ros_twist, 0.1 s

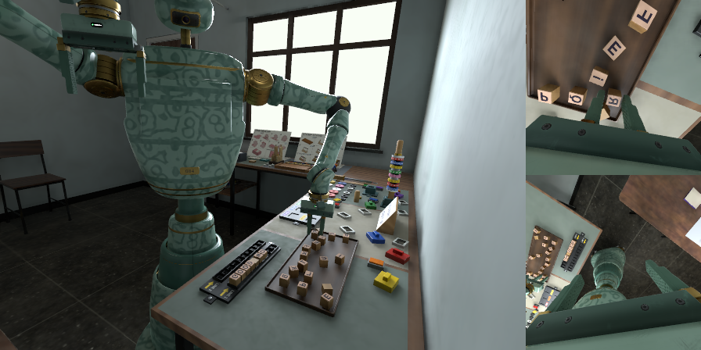R 385 -147 469, 0 0 -100, 0 -100 0, 110. L 229 425 28, -2 0 -100, -59 -81 1, 31. Base. Camera 965 6 437, -93 27 -24, 27 96 4

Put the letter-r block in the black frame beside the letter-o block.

right_twist: {linear: {x: 0.000, y: 0.000, z: 0.000}, angular: {x: 0.00, y: 0.00, z: 0.00}}
right_gripper: {position: 0.110}
left_twist: {linear: {x: 0.000, y: 0.000, z: 0.000}, angular: {x: 0.00, y: 0.00, z: 0.00}}
left_gripper: {position: 0.013}
cmd_vel: {linear: {x: 0.000, y: 0.000}, angular: {z: 0.00}}
